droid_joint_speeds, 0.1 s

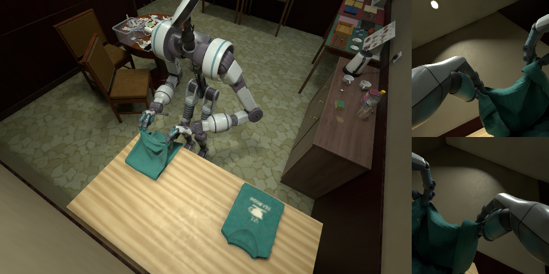R joints -11 12 -12 127 9 15 -3, 505 -95 967, 93 27 -27, 26 7 96, 0, tips 21 55 150, 33 71 153, 6 71 153. L joints -1 36 -31 128 -109 -35 121, 503 101 967, 93 -23 -27, -26 7 -96, 0, tips 8 -63 147, 30 -54 149, 7 -76 157. Torso joints 517. Base. Camera 980 610 2012, -50 -25 -83, -50 86 5

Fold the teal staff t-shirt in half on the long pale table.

[-0.15, 0.04, -0.04, -0.20, -0.04, 0.47, -0.02, 1.00, 0.000, 0.000, 0.000, 0.000, 0.000, 0.000, 0.000, 0.000, 0.000, -0.02, 0.12, -0.24, -0.22, -0.46, -0.43, 0.37, 1.00, 0.000, 0.000, 0.000, 0.000, 0.000, 0.000, 0.000, 0.000, 0.000, 0.000, 0.000, 0.000, 0.00]
